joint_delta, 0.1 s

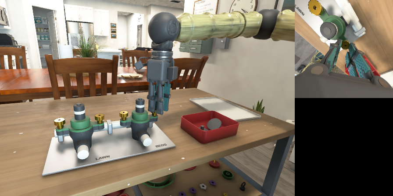R joints 100 20 83 109 98 83 64, 614 113 917, 0 0 -100, 41 -91 0, 23. Torso joints 567. Camera 221 424 1105, 79 -53 -31, -55 -83 4

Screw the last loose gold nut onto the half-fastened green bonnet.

R505496495496508495591494
